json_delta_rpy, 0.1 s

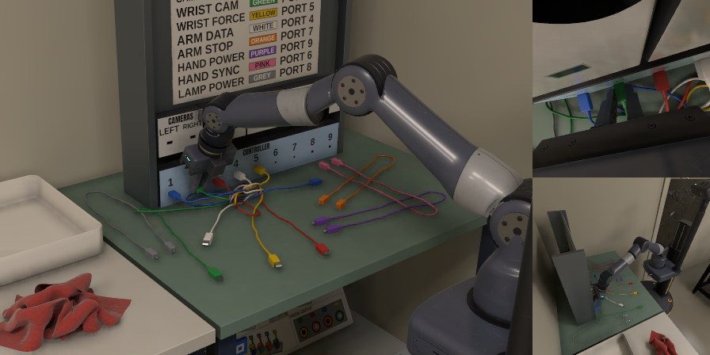R 771 185 40, 45 -1 -89, -1 -100 0, 16. Base. Camera -600 1119 795, 71 -58 -40, -63 -78 2

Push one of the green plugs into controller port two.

{"arm": {"grip": 0.00}}
